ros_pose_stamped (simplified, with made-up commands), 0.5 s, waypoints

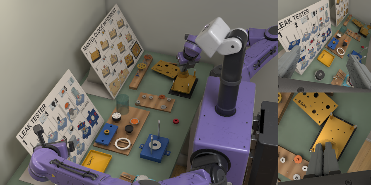R 269 -557 135, 24 -33 -91, -84 -54 -2, 6. L 563 193 343, 19 -85 -50, -94 -31 16, 94. Base. Camera 51 1129 1461, 19 -73 -66, -97 -24 0
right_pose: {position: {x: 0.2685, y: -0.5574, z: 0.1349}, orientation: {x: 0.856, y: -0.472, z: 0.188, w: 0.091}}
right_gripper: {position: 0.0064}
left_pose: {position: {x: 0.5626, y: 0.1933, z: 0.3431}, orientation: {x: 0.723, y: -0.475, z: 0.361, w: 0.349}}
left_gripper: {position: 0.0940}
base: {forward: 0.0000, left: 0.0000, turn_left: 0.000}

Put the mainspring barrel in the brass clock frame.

right_pose: {position: {x: 0.2687, y: -0.5578, z: 0.0837}, orientation: {x: 0.856, y: -0.472, z: 0.188, w: 0.091}}
right_gripper: {position: 0.0000}
left_pose: {position: {x: 0.5627, y: 0.1933, z: 0.3430}, orientation: {x: 0.723, y: -0.475, z: 0.361, w: 0.349}}
